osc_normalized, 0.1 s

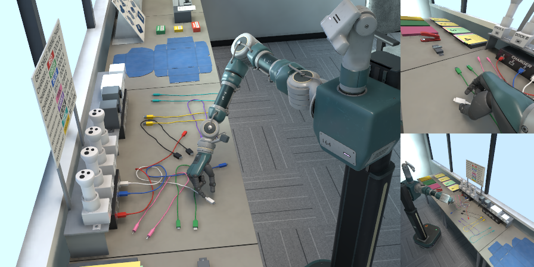R 331 -334 39, -3 45 -89, 100 7 1, 14, tips 15 26 125, 15 66 125, 7 43 65, -10 41 58, -21 41 54. Base. Camera 1038 721 1168, -45 -69 -57, -82 58 -5

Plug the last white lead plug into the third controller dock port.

[0.000, 0.000, 0.000, 0.000, 0.000, 0.000, 0.71, 0.000, 0.000, 0.000, 0.000, 0.000, 0.000, 0.000, 0.000, 0.000, 0.001, 0.003, 0.013, 0.001, -0.005, 0.013, 0.000, 0.000, 0.000]
